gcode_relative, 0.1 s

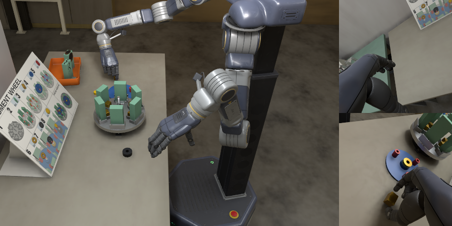R 444 -345 25, -7 -6 -100, -15 99 -5, 24, tips 15 20 124, 15 74 126, 6 43 74, -10 40 66, -22 39 60. L 341 419 274, 0 0 -100, -100 0 0, 96, tips 15 12 123, 21 -106 124, 4 -106 125, -13 -107 122, -28 -104 102. Base. Camera 527 1099 987, -19 -74 -64, -98 22 4

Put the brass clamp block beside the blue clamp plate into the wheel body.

T1 G91 G1 X0.0 Y0.0 Z0.0 A0.0 B0.0 C0.0 S16.1
